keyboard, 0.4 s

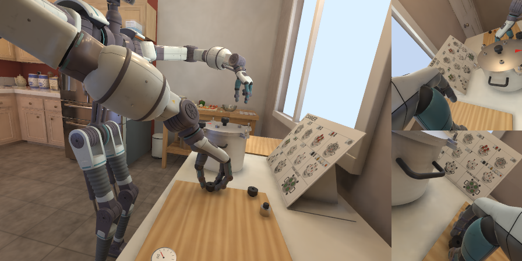R 76 316 571, -1 100 0, 100 1 4, 23, tips 22 35 153, 34 77 155, 9 80 155. L 275 63 1115, -1 100 0, -45 0 89, 37, tips 21 -19 154, 21 -97 155, 9 -55 93. Base. Camera 1213, 2 24 97, 100 -8 0

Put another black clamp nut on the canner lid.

R> d3 r36 w4 q2 x15 thumb 0 -1 1 index 0 -1 0 middle -1 -1 0 L> x1
